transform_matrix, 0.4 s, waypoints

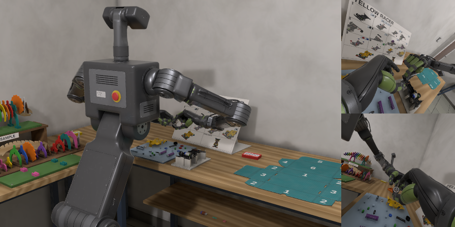R 386 -23 155, -24 78 -58, 14 62 77, 9, tips 15 30 124, 15 64 126, 7 44 66, -10 42 59, -21 40 53. L 393 18 161, -20 -92 -35, -98 21 0, 20, tips 15 -22 125, 15 -71 125, 7 -44 74, -10 -40 66, -22 -39 60. Base. Camera -1182 -1092 664, 80 56 -23, 57 -82 0
right matrix: -0.961 0.139 -0.238 0.386 -0.104 0.618 0.779 -0.023 0.255 0.774 -0.580 0.155; gripper: 0.009; thumb: 0.015 0.030 0.124; index: 0.015 0.064 0.126; middle: 0.007 0.044 0.066; ring: -0.010 0.042 0.059; little: -0.021 0.040 0.053
left matrix: -0.075 -0.977 -0.201 0.393 -0.337 0.215 -0.917 0.018 0.938 -0.001 -0.345 0.161; gripper: 0.020; thumb: 0.015 -0.022 0.125; index: 0.015 -0.071 0.125; middle: 0.007 -0.044 0.074; ring: -0.010 -0.040 0.066; little: -0.022 -0.039 0.060
base: 0.000 0.000 0.000

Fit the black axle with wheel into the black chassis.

right matrix: -0.961 0.139 -0.238 0.386 -0.104 0.618 0.779 -0.022 0.256 0.774 -0.579 0.155; gripper: 0.000; thumb: 0.014 0.034 0.123; index: 0.016 0.058 0.124; middle: 0.007 0.045 0.067; little: -0.021 0.040 0.054
left matrix: -0.097 -0.971 -0.217 0.386 -0.308 0.237 -0.921 -0.007 0.946 -0.022 -0.322 0.150; thumb: 0.015 -0.023 0.124; little: -0.021 -0.040 0.060
